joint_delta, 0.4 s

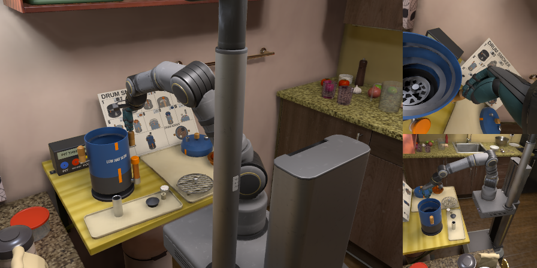R joints -58 25 -55 96 15 34 10, 559 94 222, -1 0 -100, 99 -13 -1, 0, tips 13 36 103, 19 46 104, 5 45 104. Torso joints 595. Base. Camera -489 519 718, 74 -52 -43, -57 -82 0

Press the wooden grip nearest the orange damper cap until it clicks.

R509513514510510480498503t499497501i501502500m500501500 B500500500
